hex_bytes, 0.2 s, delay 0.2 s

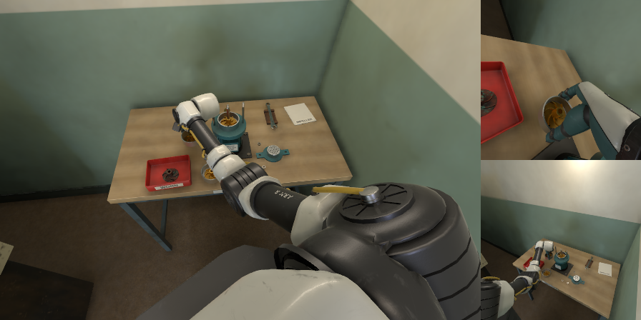R -190 648 592, 0 100 0, -72 0 70, 77, tips 15 0 126, 24 94 128, 6 89 126, -10 42 57, -22 42 51. Base. Head -36 54. Camera 732, 0 81 59, 100 0 0

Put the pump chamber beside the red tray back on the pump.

8196F25EC8008008005AE800800800800800800800800800800800800800800800800800800800800
